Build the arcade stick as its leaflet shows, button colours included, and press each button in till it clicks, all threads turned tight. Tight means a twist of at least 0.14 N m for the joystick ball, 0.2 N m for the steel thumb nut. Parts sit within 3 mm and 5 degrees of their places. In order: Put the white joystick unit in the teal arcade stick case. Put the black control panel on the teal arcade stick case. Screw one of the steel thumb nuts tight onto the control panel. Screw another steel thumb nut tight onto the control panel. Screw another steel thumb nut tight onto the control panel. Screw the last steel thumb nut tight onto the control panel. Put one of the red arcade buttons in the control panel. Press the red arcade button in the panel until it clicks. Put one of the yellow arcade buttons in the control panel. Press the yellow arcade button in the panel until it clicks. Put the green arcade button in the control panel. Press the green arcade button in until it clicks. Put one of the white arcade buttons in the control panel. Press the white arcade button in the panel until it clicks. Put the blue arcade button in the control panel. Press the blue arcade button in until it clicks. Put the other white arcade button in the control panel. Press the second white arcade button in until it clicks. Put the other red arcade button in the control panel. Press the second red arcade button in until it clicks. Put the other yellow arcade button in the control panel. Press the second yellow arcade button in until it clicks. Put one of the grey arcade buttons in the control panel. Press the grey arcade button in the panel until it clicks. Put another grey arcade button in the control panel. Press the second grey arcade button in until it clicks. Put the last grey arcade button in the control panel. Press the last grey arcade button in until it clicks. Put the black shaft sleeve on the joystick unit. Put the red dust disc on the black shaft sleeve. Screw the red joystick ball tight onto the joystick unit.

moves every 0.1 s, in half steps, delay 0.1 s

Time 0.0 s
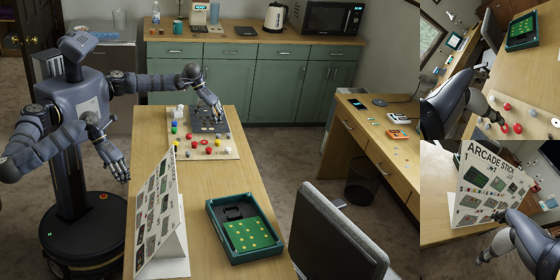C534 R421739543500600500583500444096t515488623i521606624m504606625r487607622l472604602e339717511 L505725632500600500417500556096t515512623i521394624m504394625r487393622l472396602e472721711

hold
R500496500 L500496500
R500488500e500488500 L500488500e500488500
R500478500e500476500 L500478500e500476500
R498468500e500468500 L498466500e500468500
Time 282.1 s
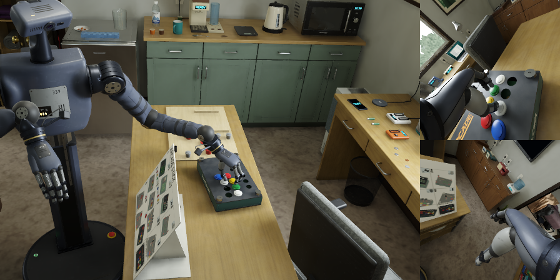C534 R394694469500600500564499423096t515488623i521606624m504606625r487607622l472604602e305669464 L534762569518598491414520546035t515478624i524428625m506428625r490460566l479461559e441731632

Lt500501501
hold
hold
L500500508t501507501i500495500m500494500
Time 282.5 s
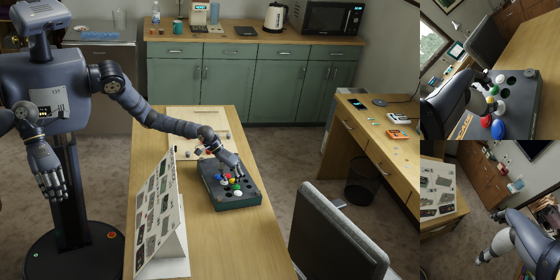C534 R394694469501600500564499423096t515488623i521606624m504606625r487607622l472604602e305669464 L534762569517598491414520546035t514478624i524427625m506428625r490460566l479461559e441731632

L497478518500498502500t501509501
L492462536500490500500t501511501
L483458551500482502500t500503500
L476470561500474504500t500499499
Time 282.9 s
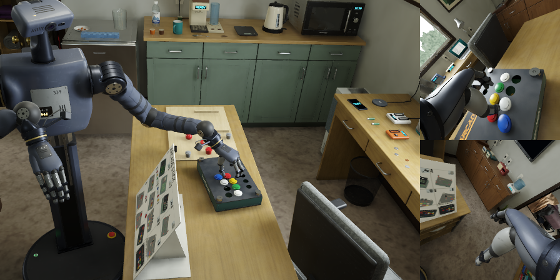C534 R395694469500600500564500423096t515488623i521606624m504606625r487607622l472604602e305669464 L533757574517598492411518542049t516486625i524423625m506422625r490460566l479461559e440730634

L478480565500468506500e469504514
L478492571500466508500
L477496577500464508500
L473500583502464508500
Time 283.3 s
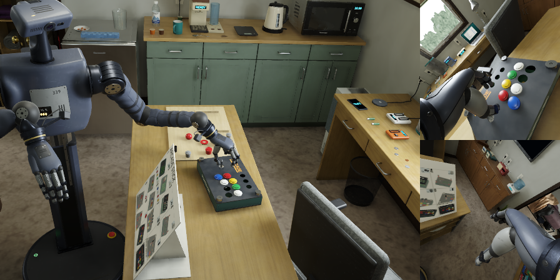C534 R395694469500600500564500423096t515488623i521606624m504606625r487607622l472604602e305669464 L528753589514599495403515521047t516484624i524423625m506422625r490460566l479461559e433731638

L471498584502464508500
L471500586502464508500
L473500584500464506500
L475500585500466506500
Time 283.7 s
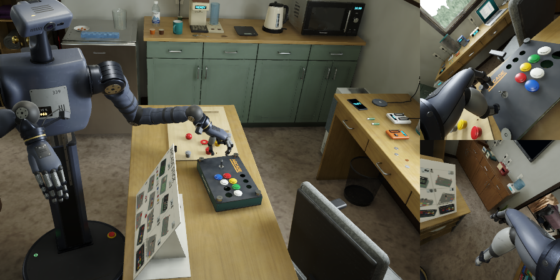C534 R395694469500600500564500423096t515488623i521606624m504606625r487607622l472604602e305669464 L522753607509600498401509494047t516484624i524423625m506422625r490460566l479461559e424732639

L475500585502466508500
L473504583502464508500
L475508577502464508500
L478514567502464508500e488500501
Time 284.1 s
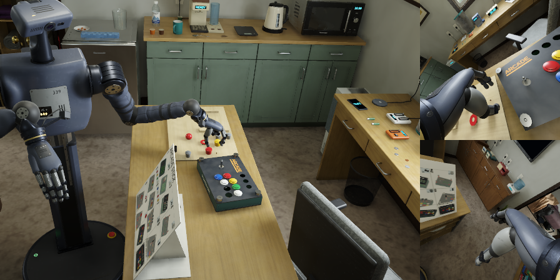C534 R395694469500600500564500423096t515488623i521606624m504606625r487607622l472604602e305669464 L516754625505600499405504468047t516484624i524423625m506422625r490460566l479461559e418733640

L482520557500466508500
L483538553500476504500
L485554549502488502500
L488554533
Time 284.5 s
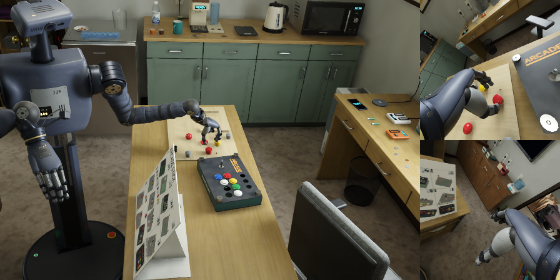C534 R395694469500600500564500423096t515488623i521606624m504606625r487607622l472604602e305669464 L512760638500600500414500449047t516484624i524423625m506422625r490460566l479461559e415734639

L495544516
L498526504
hold
hold
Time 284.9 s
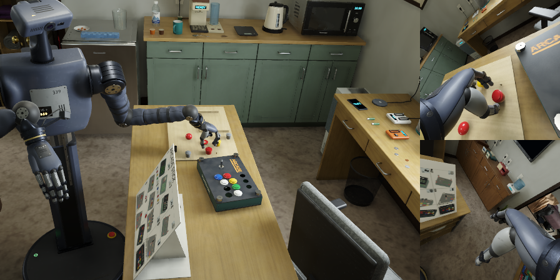C534 R395694469500600500564500423096t515488623i521606624m504606625r487607622l472604602e305669464 L511768641500600500414500449047t516484624i524423625m506422625r490460566l479461559e411735638

hold
L502510498t499496500i500504500m500504500
L504522498
L502524498t500496500i500504500m500504500
L500518500t500496500i500504500m500504500
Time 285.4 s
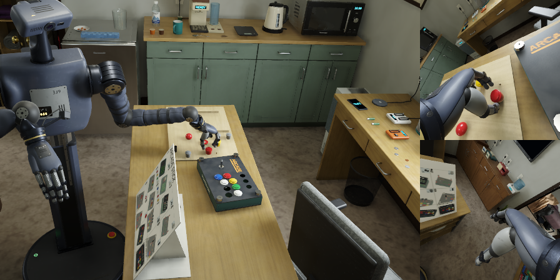C534 R395694469500600500564500423096t515488623i521606624m504606625r487607622l472604602e305669464 L511770641500600500414500449042t515482624i524425625m506425625r490460566l479461559e411735638

L500510500i500504500m500504500
L500504500t500497500i500504500m500504500
L500502500498500500500t500497500i500504500m500504500
Lt500497500i500504500m500504500
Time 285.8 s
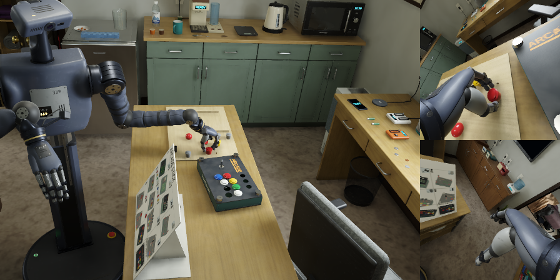C534 R395694469500600500564500423096t515488623i521606624m504606625r487607622l472604602e305669464 L511773641500600500414500449034t515478624i524430625m506430625r490460566l479461559e410736637

Lt500497500i500504500m500504500
Lt500501500i500499500m500499500
Lt500494499i499502499m500502499r500500499l500500499
Lt501487497i499505498m500505498r500500497l500500497
Lt502483496i499508498m500508497l501500497
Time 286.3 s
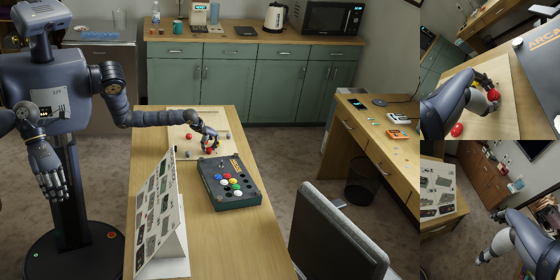C534 R395694469500600500564500423096t515488623i521606624m504606625r487607622l472604602e305669464 L511773641500600500414500449030t515477624i523432625m506432625r490460566l479461559e410736637

Lr500500497
Li499508499m500508498r500500497l501499498
Ll501500498
Lt501485496r500500497l500500498
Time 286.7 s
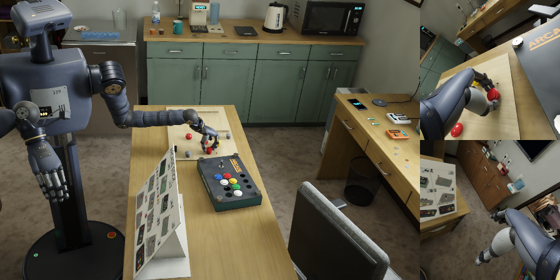C534 R395694469500600500564500423096t515488623i521606624m504606625r487607622l472604602e305669464 L511773641500600500414500449028t515475624i524432625m506433625r490460562l479460556e410736637

L500496500i499508498r500500497l500500498
L500476498
L500452492r500499497l500499498
L498434474500502500500
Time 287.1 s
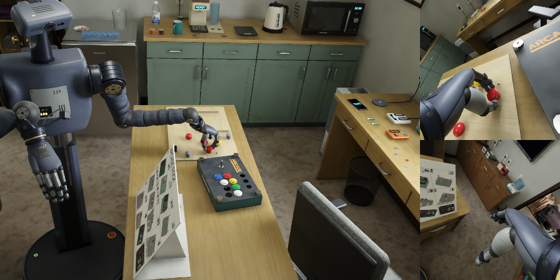C534 R395694469500600500564500423096t515488623i521606624m504606625r487607622l472604602e305669464 L511769640500600500414500449028t515475624i524432625m507433625r491460559l479460553e411735637

L497432458500508500500
L497446446500520500500r499499499l500499499
L498464442500530502500e509488519
L498480434500534502500e507488516
